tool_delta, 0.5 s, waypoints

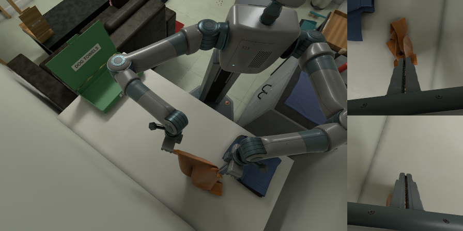R -5 827 126, -12 97 -21, 30 24 92, 3. L 253 826 20, -15 95 -26, -39 -30 -87, 3. Base. Camera 1112, 3 94 34, 100 -3 0

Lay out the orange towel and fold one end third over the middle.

R548477302537499511497 L467544305470505499497 B500500500
